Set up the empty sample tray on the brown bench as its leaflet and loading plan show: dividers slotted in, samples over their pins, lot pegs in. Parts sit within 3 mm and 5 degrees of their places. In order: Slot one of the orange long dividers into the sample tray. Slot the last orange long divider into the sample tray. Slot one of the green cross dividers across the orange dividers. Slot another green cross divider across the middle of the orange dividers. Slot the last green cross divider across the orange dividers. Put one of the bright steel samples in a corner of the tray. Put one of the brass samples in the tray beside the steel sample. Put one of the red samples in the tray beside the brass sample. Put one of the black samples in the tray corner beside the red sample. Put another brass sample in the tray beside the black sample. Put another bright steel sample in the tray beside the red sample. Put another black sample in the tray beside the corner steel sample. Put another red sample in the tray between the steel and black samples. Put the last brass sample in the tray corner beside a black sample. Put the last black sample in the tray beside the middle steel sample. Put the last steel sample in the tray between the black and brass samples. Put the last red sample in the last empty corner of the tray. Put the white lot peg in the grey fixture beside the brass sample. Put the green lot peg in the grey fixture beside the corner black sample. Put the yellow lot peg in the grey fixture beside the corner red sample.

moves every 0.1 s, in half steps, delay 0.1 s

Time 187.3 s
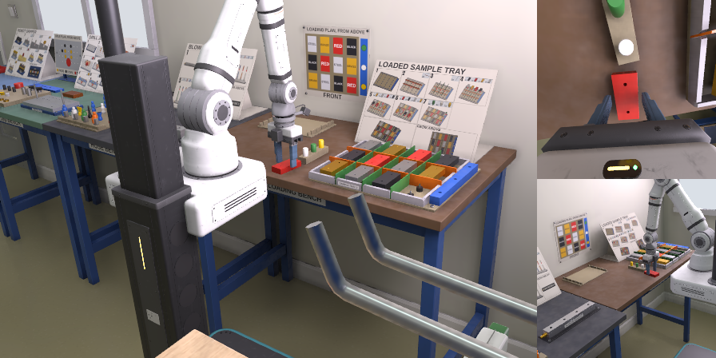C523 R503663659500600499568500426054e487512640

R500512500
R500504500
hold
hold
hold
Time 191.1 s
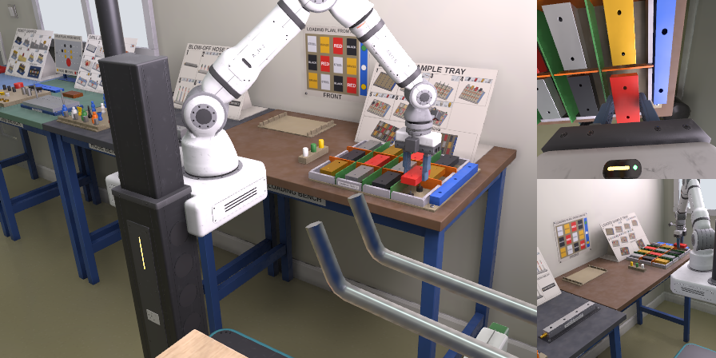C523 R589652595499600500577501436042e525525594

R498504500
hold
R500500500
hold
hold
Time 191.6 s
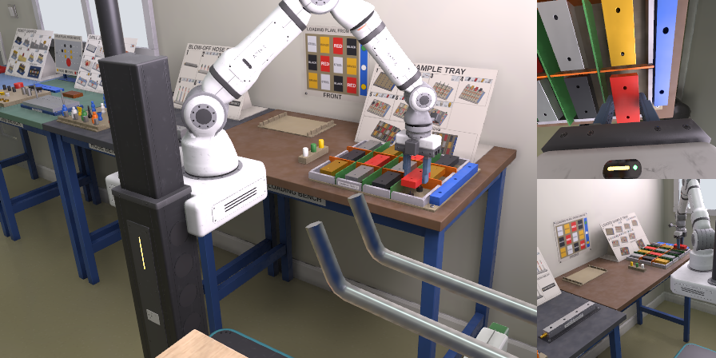C523 R589654594500600500577500436042e526526594

hold
R498508500
R498516500
R500522500
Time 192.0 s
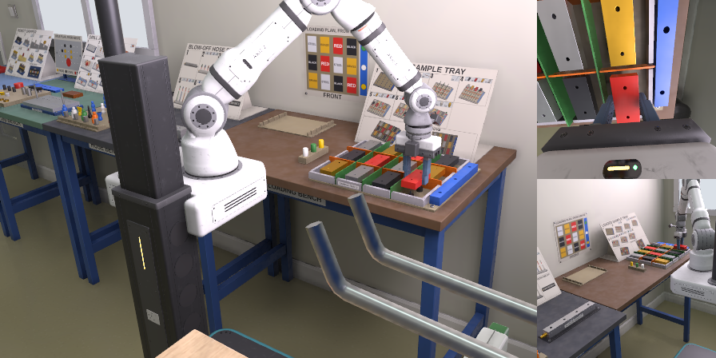C523 R589655594500600500577500436042e526526594

R500520500
R500518500
R500518500
R500512500
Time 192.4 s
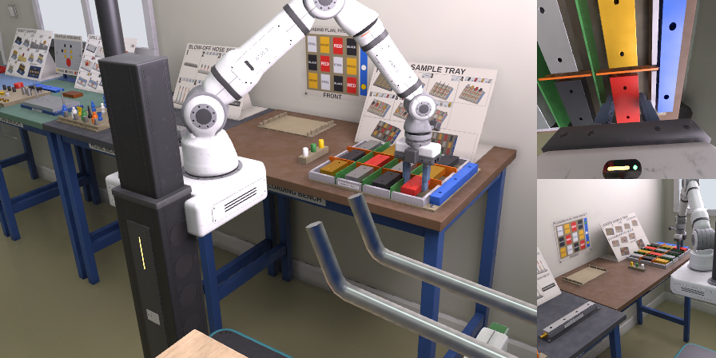C523 R589660594500600500577500436042e528529594

R500504500
hold
hold
R500498500
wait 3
R500500500500500500514
R500500500500500500512
hold
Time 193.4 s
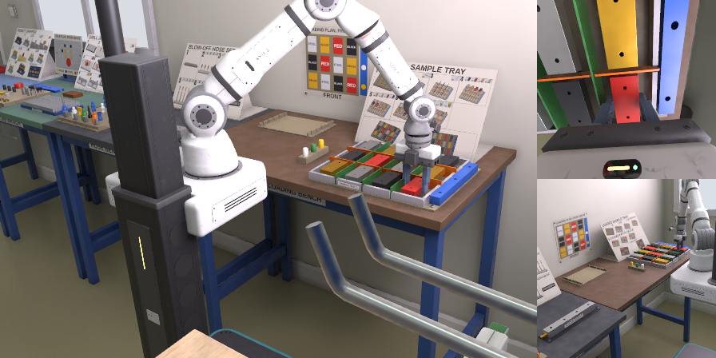C523 R589661594500600500577500436042e529530594

hold
hold
hold
R500494500
R500476500
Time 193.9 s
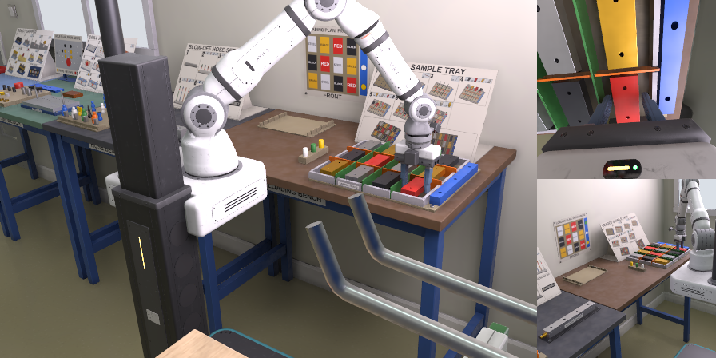C523 R589661594500600500577500436054e529530594

R494454503
R483432516
R467424533
R447438555
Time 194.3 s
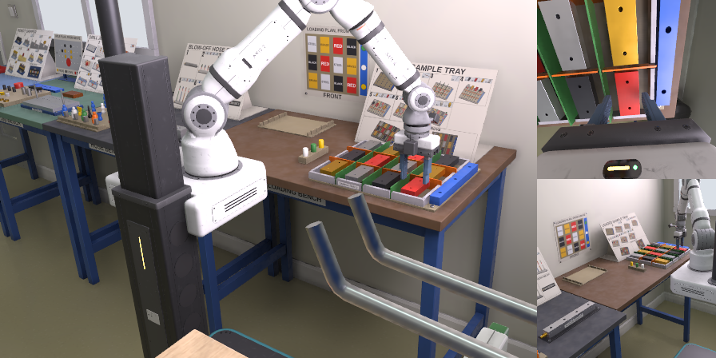C523 R588652596500600500577500436054e524524594

R432460570
R427480579
R425492581
R425498583
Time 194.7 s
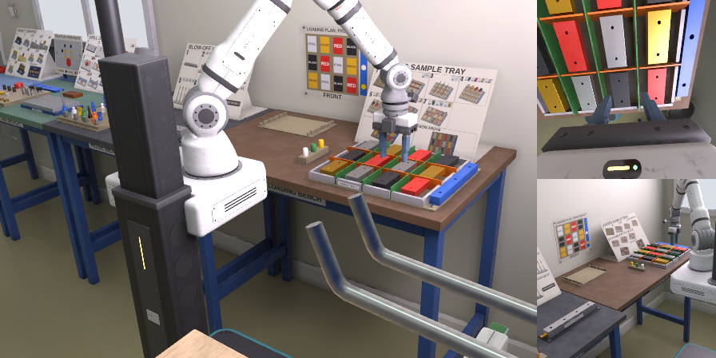C523 R575642610500600500577500436054e512514601

R425498581
R423500581
R423500581
R425500583
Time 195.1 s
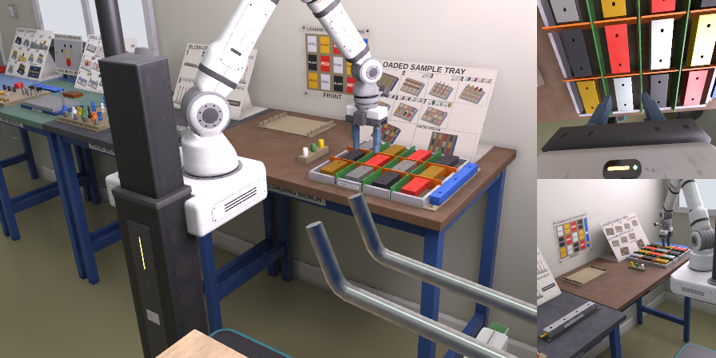C523 R559641628500600500577500436054e503509610

R425500583
R425500581
R425500581
R425502581
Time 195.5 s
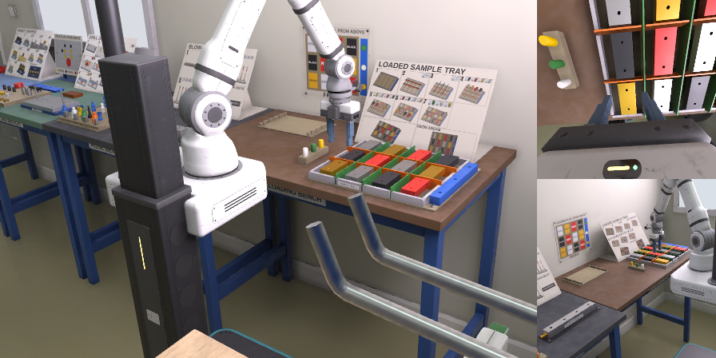C523 R542641646500600499577500436054e494506618

R425504581
R429504578
R438508570
R453514554
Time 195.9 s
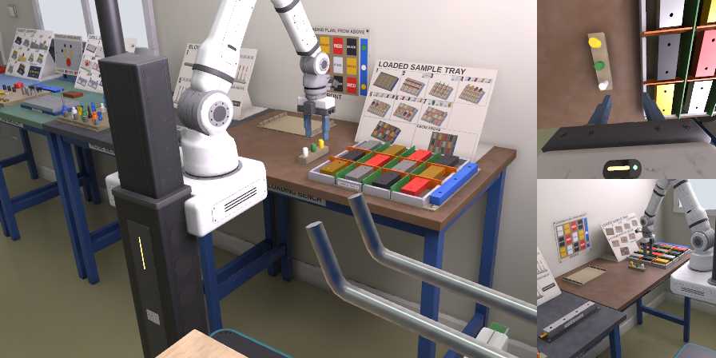C523 R528642661500600499577500436054e487506626

R469518537
R485518517
R496516504
R500510500
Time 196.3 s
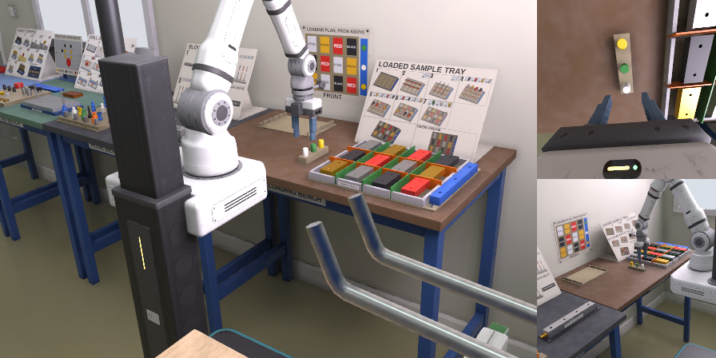C523 R519645671500600500577500436054e485508633

R500504500
hold
R500500500
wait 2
R502514500500500500480
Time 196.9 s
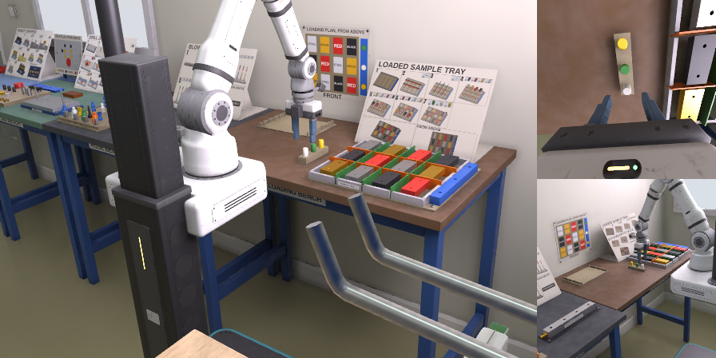C523 R519647672500600500577500436054e486509633

R502528500
R502538500
R500540500
R500534500502498498500
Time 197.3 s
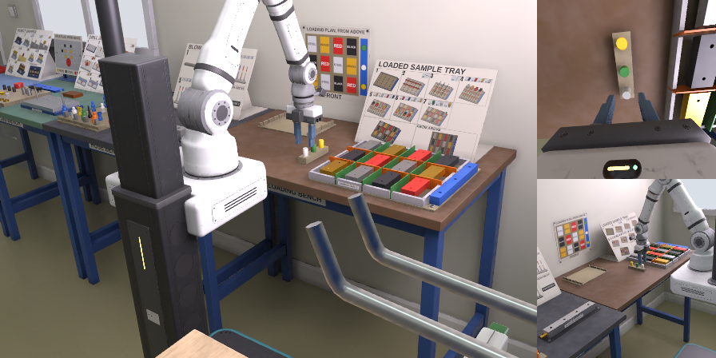C523 R519652672500600500577500436037e489511637

R500522500
R500512498500500500500
R500504500
hold
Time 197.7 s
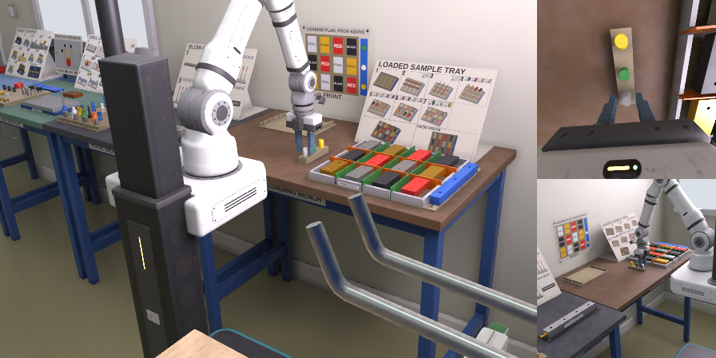C523 R519658671500600500578500437034e492514640

R500500500
R500500500
hold
R500500500500500500466
hold
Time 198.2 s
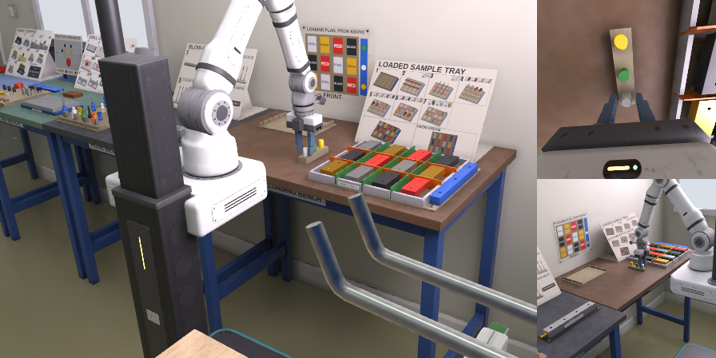C523 R519658671500600500577500437034e492515640

hold
hold
hold
hold
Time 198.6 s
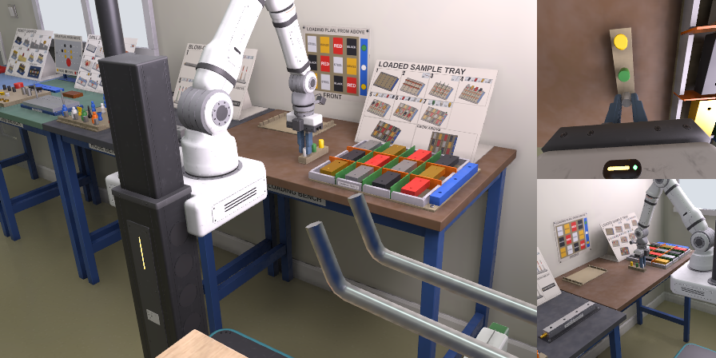C523 R519658671500600500577500437017e492515640

R500496500
R500482500
R502462498
R515442487
R532432475
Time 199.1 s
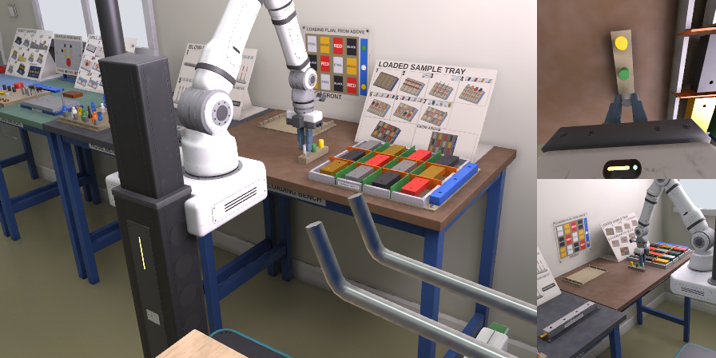C523 R519655672500600500578500437017e490512637

R557442461
R576462449
R585480442
R589490442
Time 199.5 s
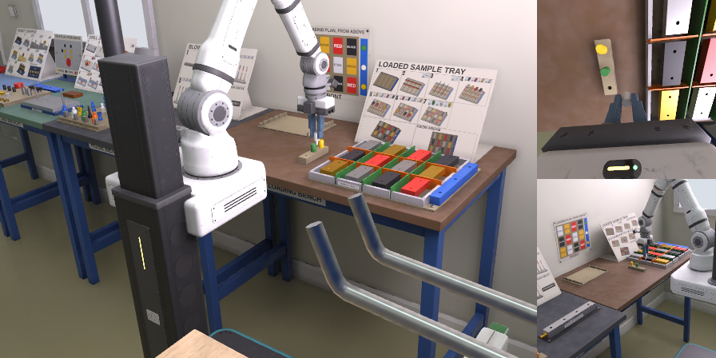C523 R530642663500600501577501437017e489507627

R589496440
R589500440
R589500440
R589500442
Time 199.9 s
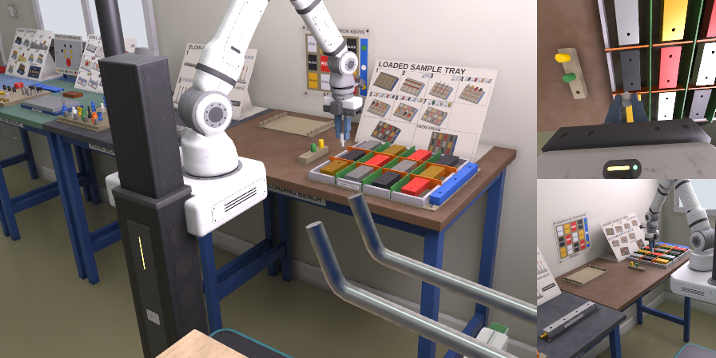C523 R549641651500600501578501437017e498509620

R589500442
R589500440
R589500440
R587500440
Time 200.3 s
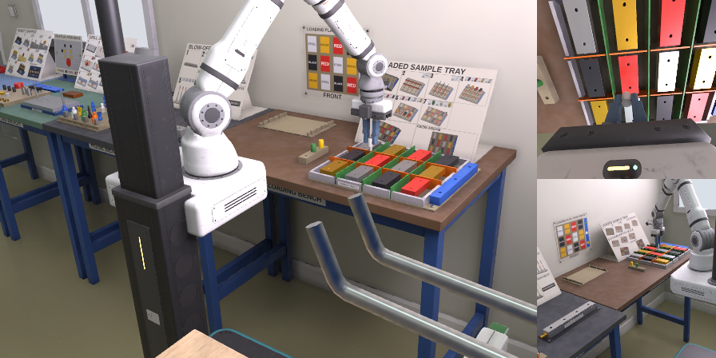C523 R569641638500600501578501437017e508514614

R587498442
R589498442
R589500440
R589500440
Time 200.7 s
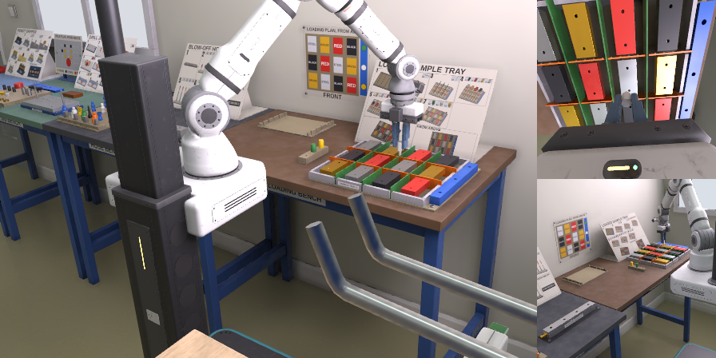C523 R588641625500600501578501437017e518520608

R589502440
R587504442
R582510447
R572516452
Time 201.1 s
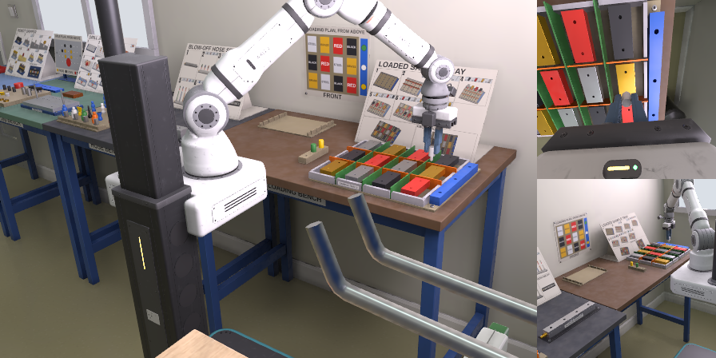C523 R607641611500600501578501437017e529530602

R553524465
R532528479
R515524491
R504518498
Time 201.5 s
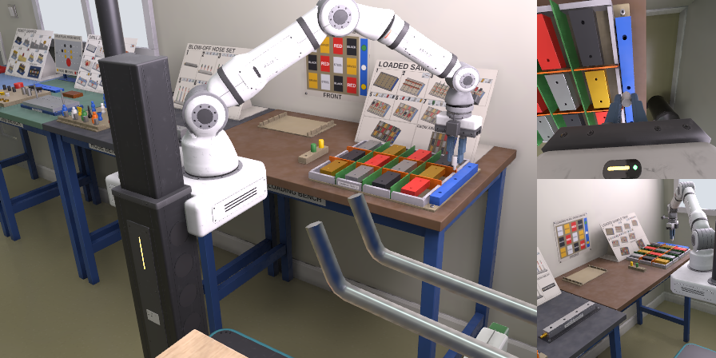C523 R618646604500600501578501437017e537541598

R500512500
hold
hold
hold
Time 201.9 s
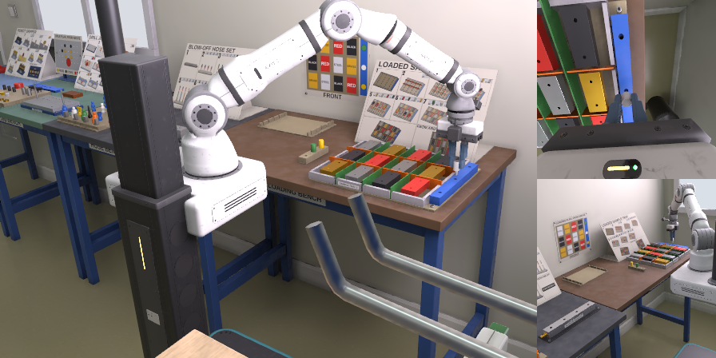C523 R619649603500600501578500437017e538543598

R498508500
R498518500500500498500
R498522500
R500522500
R500522500
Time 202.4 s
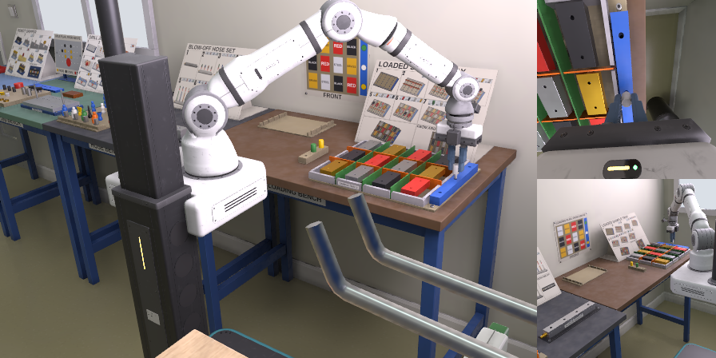C523 R619652603501600500578499437017e538544598

R500518500
R500510500
R500506500
hold
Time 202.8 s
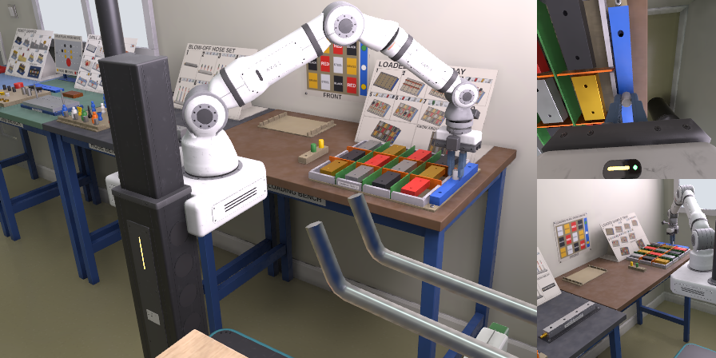C523 R619656603501600500578500437017e540546598

hold
R500502500500500500517
hold
hold
hold
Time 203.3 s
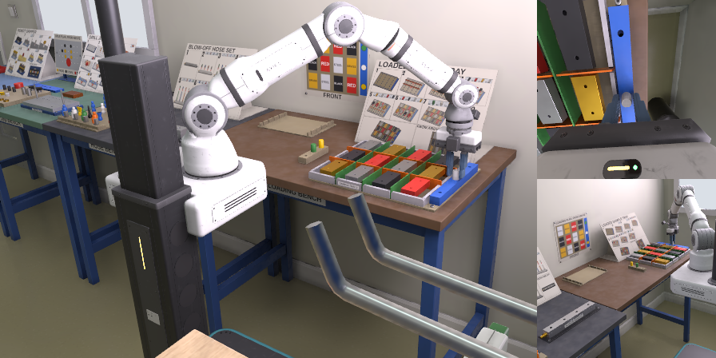C523 R619656603501600500578500437028e540546598

hold
hold
R500488500
R500470500
R487452509
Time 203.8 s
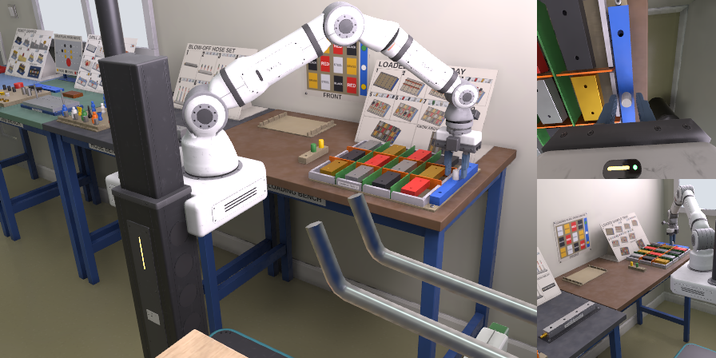C523 R619656603501600500578500437034e540545598

R466438525
R444444545
R425462559
R416482568
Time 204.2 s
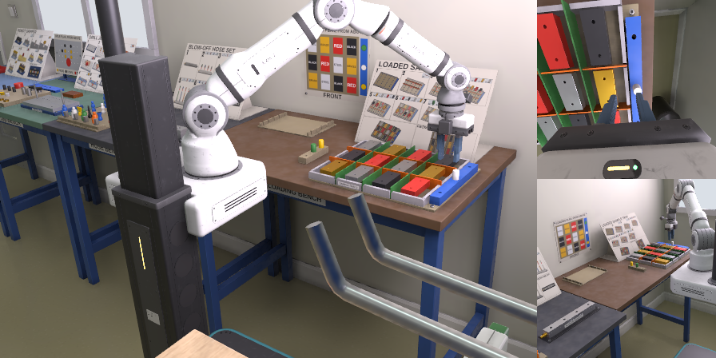C523 R615645607501600500578499437034e533535601

R414494572
R412498572
R412500570
R412500570
